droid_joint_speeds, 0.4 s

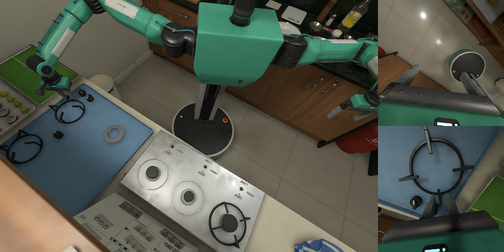R joints 69 117 -94 89 101 -67 -36, 203 -805 60, 0 0 -100, 9 -100 0, 28. L joints 103 105 -81 130 -79 108 -154, 312 503 246, 0 0 -100, 0 -100 0, 110. Torso joints 611. Base. Camera 726 -186 833, -46 4 -89, -6 100 7

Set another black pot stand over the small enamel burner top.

[0.00, -0.02, -0.05, -0.01, 0.01, 0.05, 0.00, 0.75, 0.00, 0.00, 0.00, 0.00, 0.00, 0.00, 0.00, 0.00, 0.000, 0.000, 0.000, 0.000]
